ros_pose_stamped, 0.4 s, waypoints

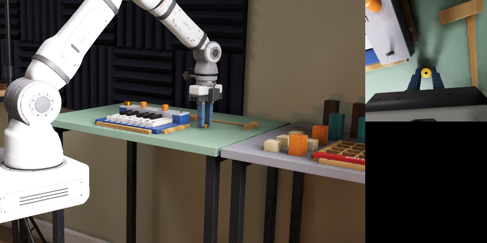R 633 -28 797, -1 0 -100, 100 9 -1, 23. Base. Camera -552 -1255 1119, 65 73 -18, 75 -66 3
pose: {position: {x: 0.6331, y: -0.0276, z: 0.7969}, orientation: {x: -0.673, y: -0.739, z: 0.003, w: 0.001}}
gripper: {position: 0.0232}
base: {forward: 0.0000, left: 0.0000, turn_left: 0.000}

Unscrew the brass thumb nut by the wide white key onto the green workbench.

pose: {position: {x: 0.6335, y: -0.0276, z: 0.7950}, orientation: {x: -0.673, y: -0.739, z: 0.003, w: 0.001}}
gripper: {position: 0.0342}
